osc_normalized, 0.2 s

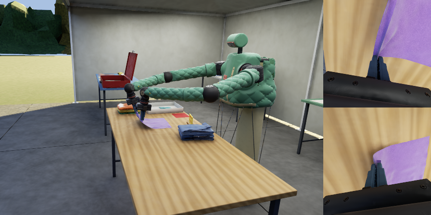R 958 -148 90, -27 1 -96, -96 0 27, 2. L 956 92 90, 12 0 -99, -99 0 -12, 3. Base. Camera 1352 1800 644, -30 -92 -25, -95 30 3

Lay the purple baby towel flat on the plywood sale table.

[0.083, 0.002, -0.119, 0.001, 0.033, 0.000, 1.00, 0.070, -0.003, -0.118, 0.000, -0.033, -0.002, 1.00, 0.000, 0.000, 0.000]
